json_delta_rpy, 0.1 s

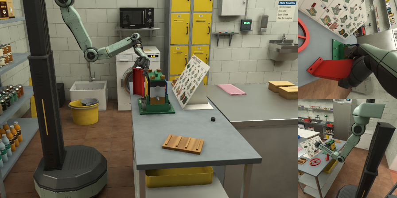R 555 -184 1023, -42 -38 -83, 66 -75 1, 52, tips 19 6 149, 19 103 150, 8 52 81, -13 48 73. Base. Camera 378 -1971 1460, 13 93 -33, 99 -14 0

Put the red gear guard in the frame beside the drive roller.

{"arm": {"grip": 0.33, "middle": {"middle_x": 0.0, "middle_y": 0.0, "middle_z": -2.0}, "ring": {"ring_x": 0.0, "ring_y": 0.7, "ring_z": -1.5}}}
